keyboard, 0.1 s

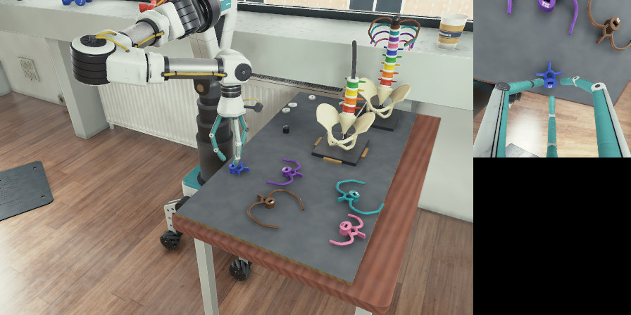R -39 651 973, -3 99 -14, -66 -12 -74, 41, tips 0 -27 200, 23 13 200, -23 13 200. Base. Camera 1451, -2 55 83, 100 4 0

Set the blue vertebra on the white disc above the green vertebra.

> f3 x1
